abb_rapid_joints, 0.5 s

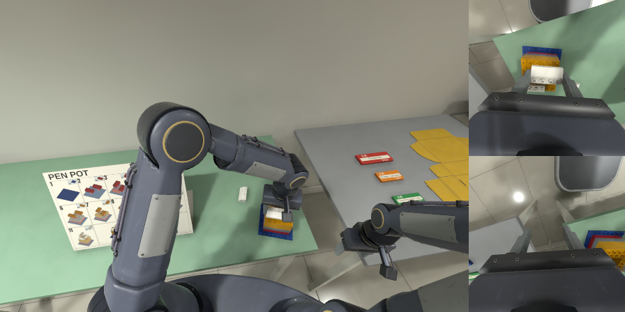R joints 7 10 -19 135 -30 30 -3, 278 -324 114, 0 0 -100, -5 100 0, 66. L joints -37 51 10 95 -29 52 61, 375 -100 137, 0 0 -100, 8 100 0, 62. Torso joints 507. Base. Camera 51 6 759, 67 7 -74, 10 -99 0
T_ROB_R: MoveAbsJ [6.8,10.2,-19.5,134.8,-30.1,29.9,-2.9], vmax, fine, tool0;
T_ROB_R: g_MoveTo 66.4;
T_ROB_L: MoveAbsJ [-37.1,51.1,10.1,95.2,-28.7,52.4,61.1], vmax, fine, tool0;
T_ROB_L: g_MoveTo 62.4;
Set_torso [506.6];
Set_base [0.0,0.0,0.0];

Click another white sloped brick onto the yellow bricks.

T_ROB_R: MoveAbsJ [6.9,10.2,-19.4,134.8,-30.1,29.9,-3.0], vmax, fine, tool0;
T_ROB_L: MoveAbsJ [-37.3,51.7,9.9,95.4,-28.6,51.4,61.8], vmax, fine, tool0;
T_ROB_L: g_MoveTo 52.8;
Set_base [-0.1,0.0,0.0];
